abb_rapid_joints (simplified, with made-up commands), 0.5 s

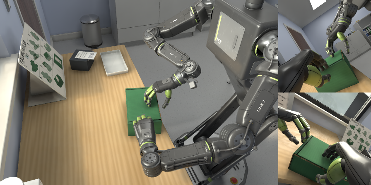R joints 62 16 -101 121 4 -106 116, 397 12 893, 32 12 -94, 93 -21 29, 57, tips 14 9 124, 21 78 125, 4 85 125, -12 82 122, -27 76 109. L joints 41 26 -36 52 125 -90 -96, 473 111 886, -16 -71 -68, 7 68 -73, 16, tips 16 -31 125, 21 -62 125, 3 -63 125, -12 -62 121, -27 -64 110. Torso joints 454. Base. Camera 684 717 1641, -21 -72 -66, -96 29 -1
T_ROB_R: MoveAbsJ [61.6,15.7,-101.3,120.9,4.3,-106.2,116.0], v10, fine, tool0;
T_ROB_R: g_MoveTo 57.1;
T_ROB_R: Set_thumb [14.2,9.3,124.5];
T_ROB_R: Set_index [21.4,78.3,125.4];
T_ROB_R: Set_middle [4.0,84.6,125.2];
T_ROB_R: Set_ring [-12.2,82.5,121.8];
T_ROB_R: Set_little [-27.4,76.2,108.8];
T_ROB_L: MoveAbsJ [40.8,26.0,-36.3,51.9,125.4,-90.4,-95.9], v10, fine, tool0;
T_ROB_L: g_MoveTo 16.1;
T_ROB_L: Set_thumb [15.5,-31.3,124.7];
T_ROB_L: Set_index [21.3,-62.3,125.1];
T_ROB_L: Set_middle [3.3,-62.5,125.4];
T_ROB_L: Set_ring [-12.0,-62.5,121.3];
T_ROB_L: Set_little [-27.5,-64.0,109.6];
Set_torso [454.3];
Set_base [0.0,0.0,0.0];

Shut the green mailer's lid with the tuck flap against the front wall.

T_ROB_R: MoveAbsJ [60.3,15.8,-101.8,119.5,3.8,-104.8,116.3], v30, fine, tool0;
T_ROB_R: g_MoveTo 54.7;
T_ROB_R: Set_thumb [14.3,9.3,124.2];
T_ROB_R: Set_index [21.3,78.1,125.3];
T_ROB_R: Set_middle [4.1,79.5,125.2];
T_ROB_R: Set_ring [-12.1,82.4,121.7];
T_ROB_R: Set_little [-27.4,76.6,108.8];
T_ROB_L: MoveAbsJ [40.8,25.9,-36.8,50.9,124.4,-89.9,-95.7], v20, fine, tool0;
T_ROB_L: g_MoveTo 1.2;
T_ROB_L: Set_thumb [15.5,-31.5,124.6];
T_ROB_L: Set_index [21.3,-62.5,125.3];
T_ROB_L: Set_middle [4.6,-45.2,118.0];
T_ROB_L: Set_ring [-12.0,-63.0,121.3];
T_ROB_L: Set_little [-27.4,-64.0,109.6];
Set_base [-0.1,0.2,0.0];
